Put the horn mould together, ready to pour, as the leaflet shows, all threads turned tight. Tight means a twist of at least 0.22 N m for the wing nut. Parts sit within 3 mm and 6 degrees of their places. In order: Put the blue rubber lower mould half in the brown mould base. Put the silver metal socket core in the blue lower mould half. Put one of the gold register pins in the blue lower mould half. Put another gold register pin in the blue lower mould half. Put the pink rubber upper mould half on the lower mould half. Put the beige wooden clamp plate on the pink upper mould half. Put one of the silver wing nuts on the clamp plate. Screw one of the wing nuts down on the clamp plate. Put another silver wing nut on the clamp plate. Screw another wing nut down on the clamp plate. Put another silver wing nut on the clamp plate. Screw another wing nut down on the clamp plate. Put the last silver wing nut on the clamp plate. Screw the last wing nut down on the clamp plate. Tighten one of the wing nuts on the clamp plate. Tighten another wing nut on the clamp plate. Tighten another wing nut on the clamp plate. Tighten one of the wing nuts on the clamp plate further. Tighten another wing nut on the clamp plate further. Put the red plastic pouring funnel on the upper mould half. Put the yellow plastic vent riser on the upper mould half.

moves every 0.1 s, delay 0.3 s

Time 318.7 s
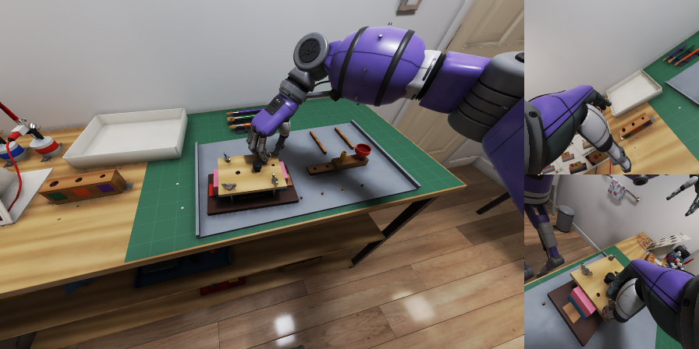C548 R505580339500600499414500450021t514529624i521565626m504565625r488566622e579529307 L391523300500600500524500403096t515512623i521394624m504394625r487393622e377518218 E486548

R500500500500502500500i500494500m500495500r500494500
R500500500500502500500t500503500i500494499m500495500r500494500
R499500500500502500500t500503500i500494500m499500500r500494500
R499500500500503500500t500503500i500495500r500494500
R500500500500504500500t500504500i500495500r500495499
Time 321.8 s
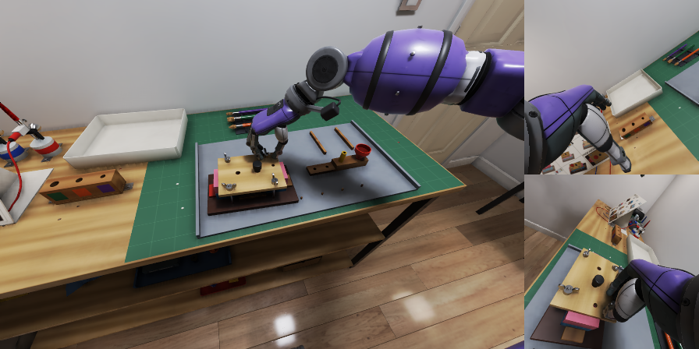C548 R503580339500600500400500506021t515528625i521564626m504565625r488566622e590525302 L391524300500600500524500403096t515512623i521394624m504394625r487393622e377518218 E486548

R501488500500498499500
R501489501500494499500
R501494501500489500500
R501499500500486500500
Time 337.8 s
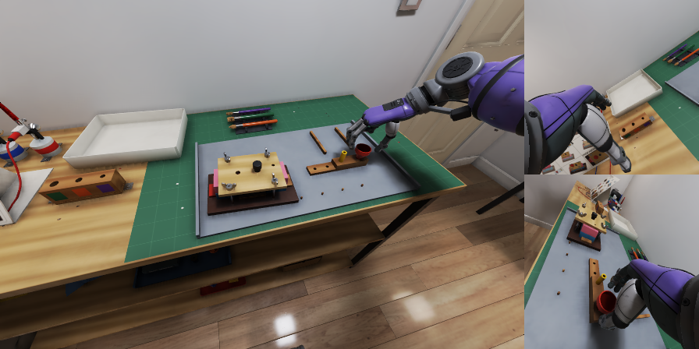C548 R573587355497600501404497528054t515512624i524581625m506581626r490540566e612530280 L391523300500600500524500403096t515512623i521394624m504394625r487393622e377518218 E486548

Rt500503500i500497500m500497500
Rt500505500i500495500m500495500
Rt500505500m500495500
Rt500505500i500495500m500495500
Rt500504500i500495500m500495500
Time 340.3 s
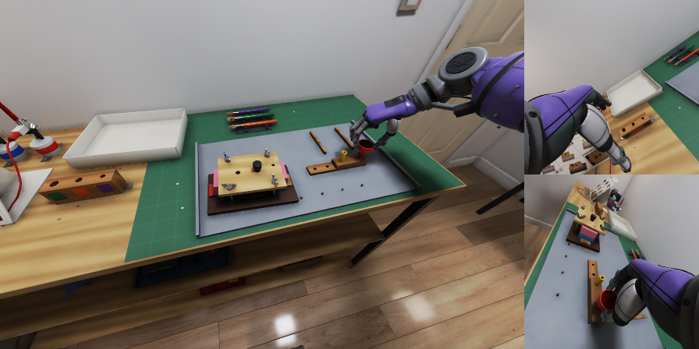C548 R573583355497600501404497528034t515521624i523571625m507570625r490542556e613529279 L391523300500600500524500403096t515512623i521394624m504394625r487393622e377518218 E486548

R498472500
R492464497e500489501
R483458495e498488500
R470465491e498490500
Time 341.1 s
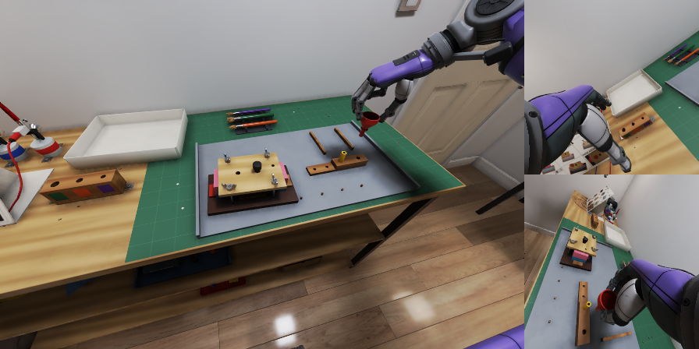C548 R565561352497600501404497528034t515521624i523571625m507570625r490543556e612524279 L391524300500600500524500403096t515512623i521394624m504394625r487393622e377518218 E486548

R451500485e492495510
R451500485e490494512
R451500485e487494515
R451501485e485493516
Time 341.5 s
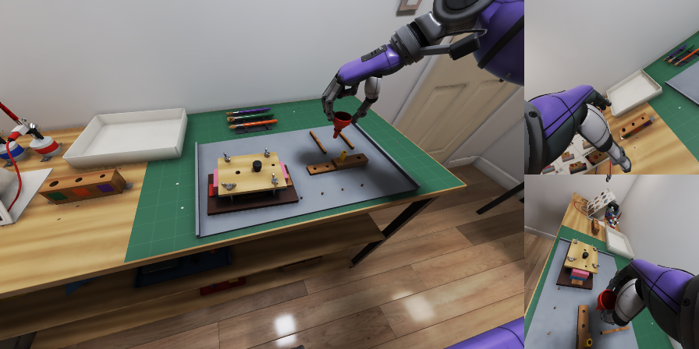C548 R543557345497600501404497528034t515521624i523571625m507570625r490543556e611522281 L391523300500600500524500403096t515512623i521394624m504394625r487393622e377518218 E486548

R451500485e482492518
R451500484e479491519
R451500484e477490519
R451500485e473489520
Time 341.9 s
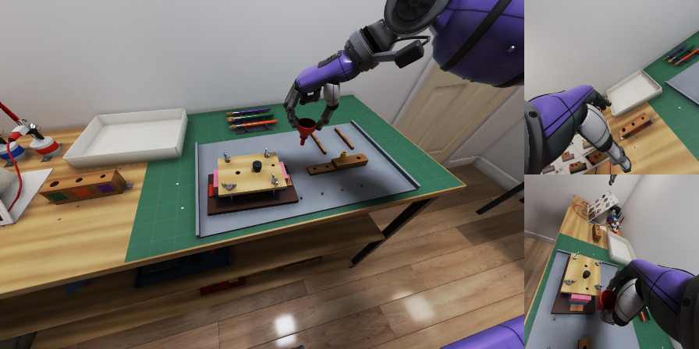C548 R524557339497600501404497528034t515521624i523571625m507570625r490543556e605519288 L391524300500600500524500403096t515512623i521394624m504394625r487393622e377518218 E486548

R451501485e470489520
R455508486e471493518
R460515487e472496516
R474522492
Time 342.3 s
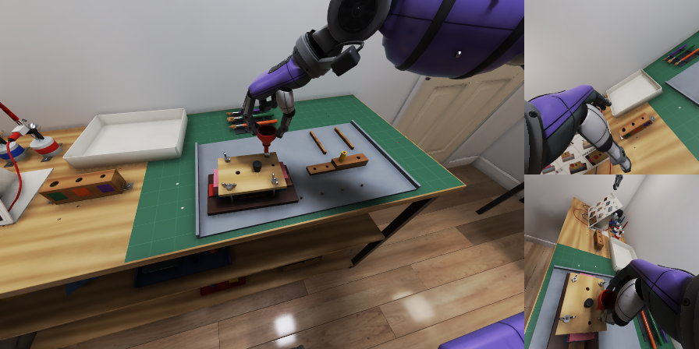C548 R499557332497600501404497528034t515521624i523571625m507570625r490543556e594514297 L391524300500600500524500403096t515512623i521394624m504394625r487393622e377518218 E486548

R489523497
R498515499
R500505500
R500501500501499500500
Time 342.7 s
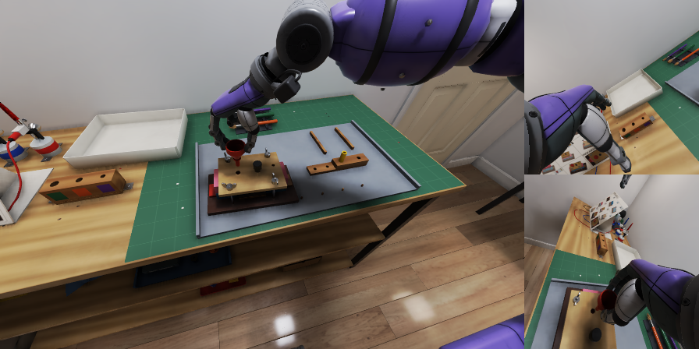C548 R486563327497600501404497528034t515521624i523571625m507570625r490543556e583512304 L391524300500600500524500403096t515512623i521394624m504394625r487393622e377518218 E486548

hold
hold
R500500500500500499500
R500501500501500498500
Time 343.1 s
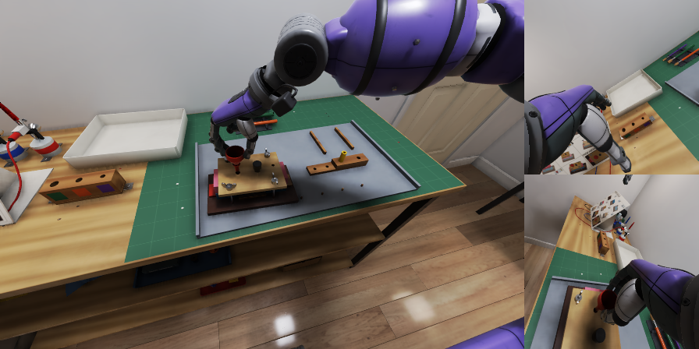C548 R485567327497600502404497527034t515521624i523571625m507570625r490543556e582514304 L391524300500600500524500403096t515512623i521394624m504394625r487393622e377518218 E486548

R500503500
R500504499
R500505499
R500506500
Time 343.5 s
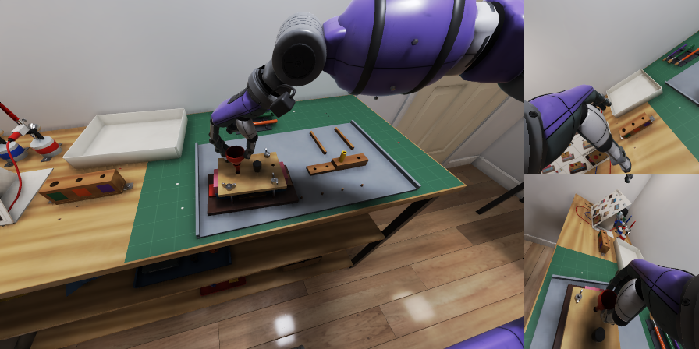C548 R485567327499600502404498527034t515521624i523571625m507570625r490543556e582514304 L391524300500600500524500403096t515512623i521394624m504394625r487393622e377518218 E486548

hold
hold
hold
R500502500
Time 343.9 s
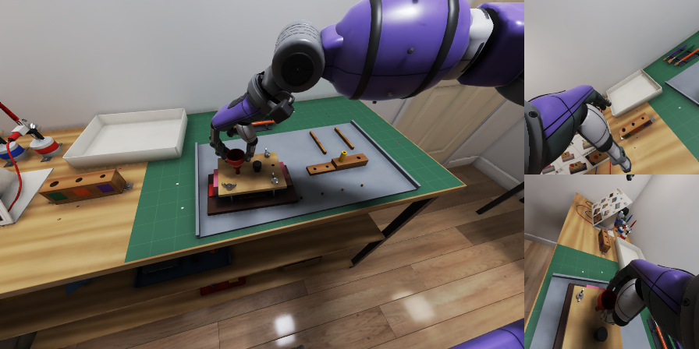C548 R485570327499600503404498527034t515521624i523571625m507570625r490543556e581515305 L391524300500600500524500403096t515512623i521394624m504394625r487393622e377518218 E486548

R501504500501500501500
R501505500
R500504500
R499503500
R500503500
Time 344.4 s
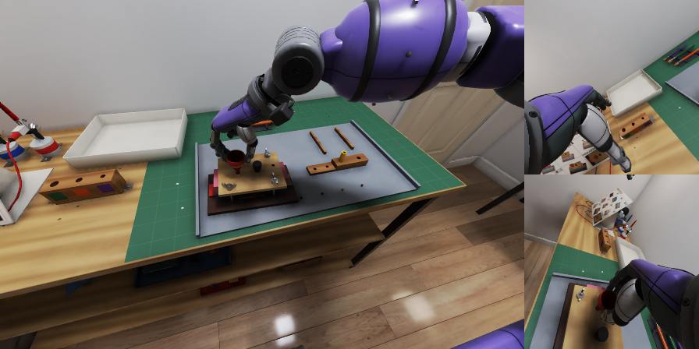C548 R485571327498600503404498527034t515521624i523571625m507570625r490543556e582515305 L391524300500600500524500403096t515512623i521394624m504394625r487393622e377518218 E486548

R500503500
R500503500
hold
hold
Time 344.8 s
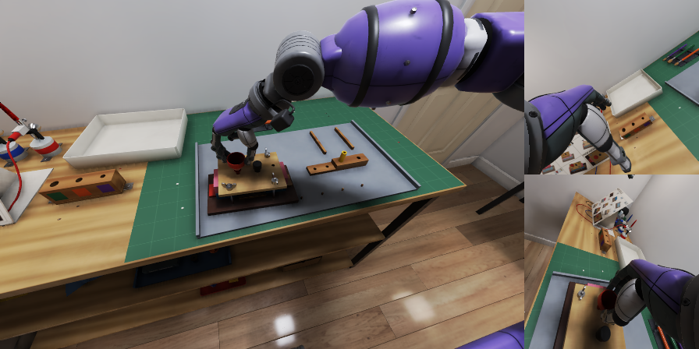C548 R485572327498600503404497527034t515521624i523571625m507570625r490543556e582516305 L391524300500600500524500403096t515512623i521394624m504394625r487393622e377518218 E486548

hold
R500502500
R500504500
R500504500
R500504500
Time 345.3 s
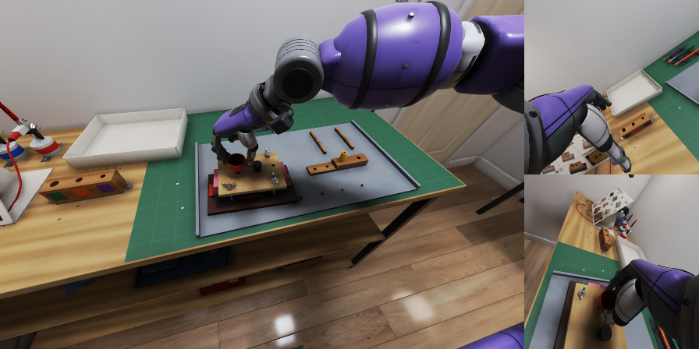C548 R485573327498600504404497527034t515521624i523571625m507570625r490543556e582517305 L391524300500600500524500403096t515512623i521394624m504394625r487393622e377518218 E486548

hold
hold
hold
Rt500509498i500495499m500496499
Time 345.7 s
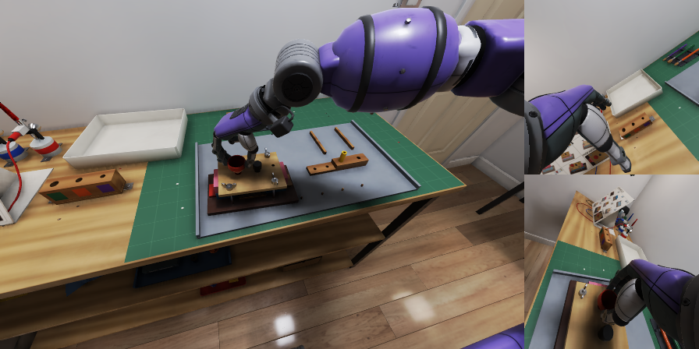C548 R485575327498600503404497527034t515521624i523571625m507570625r490543556e582518305 L391524300500600500524500403096t515512623i521394624m504394625r487393622e377518218 E486548

Rt499500500i500499500m500499500
Rt500499500i500501500m500501500
Rt500499500i500502500m500502500
Rt501499500i500503500m500503500
Rt500498500i500503500m500503500
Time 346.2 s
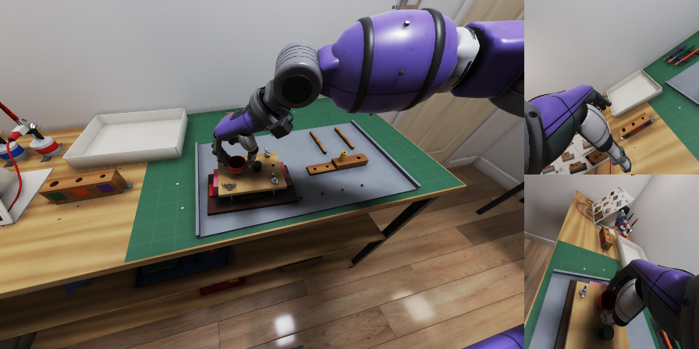C548 R485575327498600504404497527036t515520624i524571625m507570625r490543556e582518305 L391524300500600500524500403096t515512623i521394624m504394625r487393622e377518218 E486548

Rt500494500i500507500m500507500r500499504
Rt500495500m500507500r500499505
Rr500499505
Rr500499505
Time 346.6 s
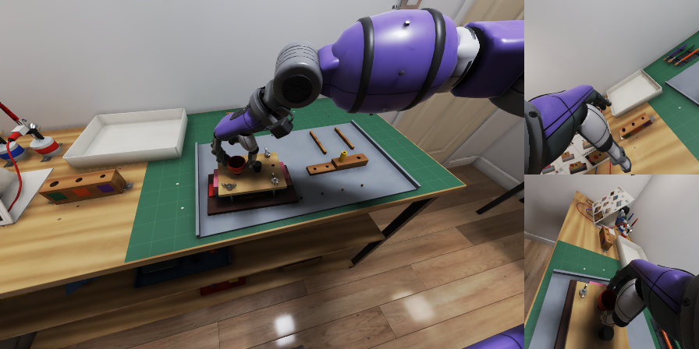C548 R485575327498600504404497527041t515518624i524574625m507574625r490543556e582518305 L391524300500600500524500403096t515512623i521394624m504394625r487393622e377518218 E486548

R500497500r500499505
R500492500e499493499
R500488500
R500487499
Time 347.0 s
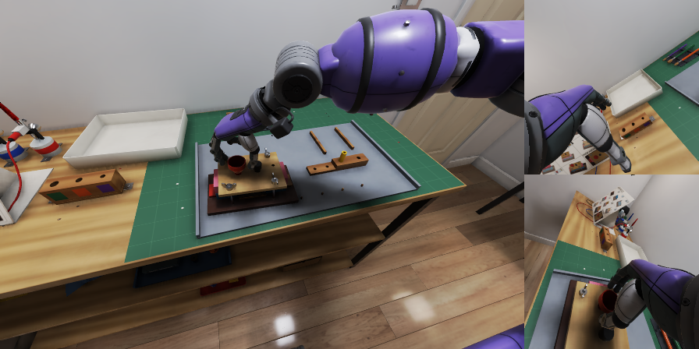C548 R485575327498600504404497527052t515514624i524580625m507580625r490541562e582518305 L391524300500600500524500403096t515512623i521394624m504394625r487393622e377518218 E486548

R500490500
hold
hold
hold
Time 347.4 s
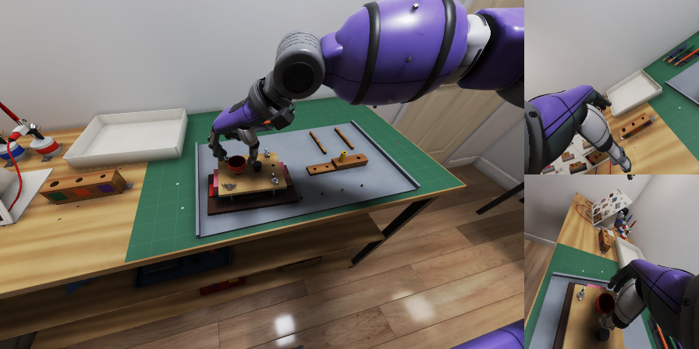C548 R485571327498600504404497527052t515513624i524580625m507580625r490540566e582515304 L391524300500600500524500403096t515512623i521394624m504394625r487393622e377518218 E486548

R509497503t500506500i500495500m500495500
R520494506t500511500i500489500m500489500
R534497511500500501500t500512500i500488500m500488500
R546503515t500502500i500499500m500499500e534511480
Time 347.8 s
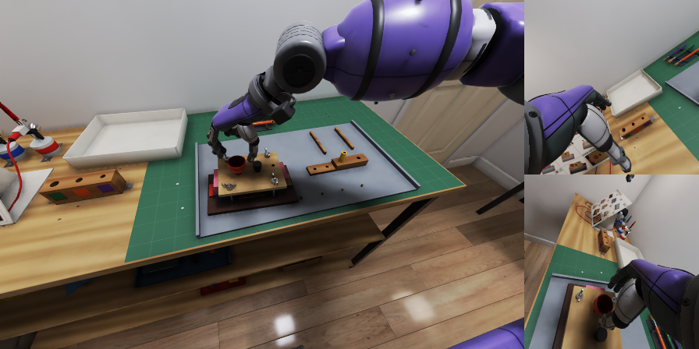C548 R485569327498600504404497527052t515513624i524580625m507580625r490540566e582515304 L391524300500600500524500403096t515512623i521394624m504394625r487393622e377518218 E486548

R551506516t500507499i499497500m500497499r500500499e536511476
R550506516500500501500t500502500i500497500m500497500r500500501e530511477
R550507517t500503500e526512478
R551506517499501500500t500502500i500498500m500499500r500500501e524511478
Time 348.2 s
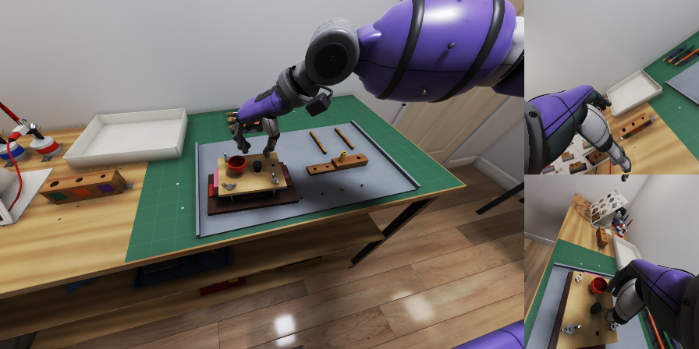C548 R496568331497600504404496527031t515524624i524570625m507570625r490540566e593518298 L391524300500600500524500403096t515512623i521394624m504394625r487393622e377518218 E486548

R552506517499501501500t501510498i499496499m499496499r500500497e520510479
R552506517t500501500i500499500m500499500r500500499e518508480
R551507517t500505499i500496499m500496499r500500498
R550507517t499495502i501502501m500501501r500500502
